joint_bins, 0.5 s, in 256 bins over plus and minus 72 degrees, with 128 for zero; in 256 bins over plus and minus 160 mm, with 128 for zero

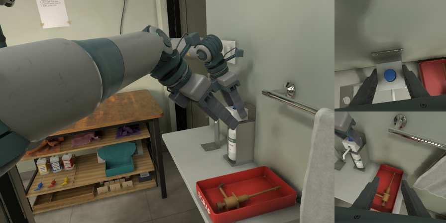R joints 113 67 -104 127 -112 62 -126, 632 -317 291, 66 15 -73, 22 -98 0, 56. L joints 95 -2 -93 60 -107 79 -115, 798 -88 205, 42 1 -91, 2 -100 0, 57. Torso joints 687. Base. Camera 391 -816 522, 18 92 -34, 97 -23 -9

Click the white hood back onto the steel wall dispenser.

128 128 128 128 128 128 128 111 127 128 128 128 127 127 128 94 128 128 128 128
